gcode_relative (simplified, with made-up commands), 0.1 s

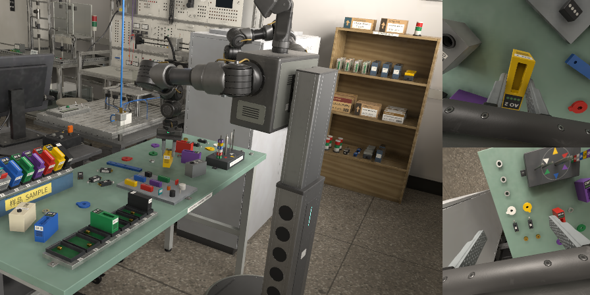R 496 -376 312, -1 0 -100, -13 99 0, 110. L 505 70 81, 0 0 -100, 85 53 0, 32. Base. Camera -720 1555 761, 51 -80 -31, -82 -56 9

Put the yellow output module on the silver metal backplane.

T2 G91 G1 X-5.7 Y11.4 Z17.9 A0.0 B0.0 C1.8 S22.3
